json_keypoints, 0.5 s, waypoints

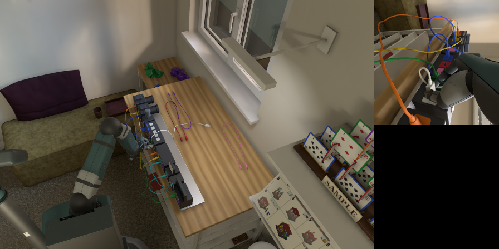R 512 -390 843, 2 -66 -75, 100 5 -1, 4, tips 20 35 123, 15 62 125, 7 45 63. Base. Camera -624 -194 2351, 62 -24 -75, -32 -95 4
{"arm": {"points": [509.7, -310.4, 933.4, 500.5, -390.4, 843.6, 524.2, -389.3, 843.4], "thumb": [19.8, 35.3, 123.4], "index": [15.5, 62.5, 125.2], "middle": [6.9, 45.3, 62.9]}, "base": [0.0, 0.0, 0.000]}

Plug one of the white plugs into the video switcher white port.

{"arm": {"points": [510.0, -319.4, 933.0, 499.2, -399.9, 844.1, 519.1, -398.7, 842.9], "thumb": [21.0, 71.3, 103.8], "index": [23.5, 24.1, 104.2], "middle": [6.9, 45.3, 63.0]}, "base": [0.2, 0.0, -0.001]}
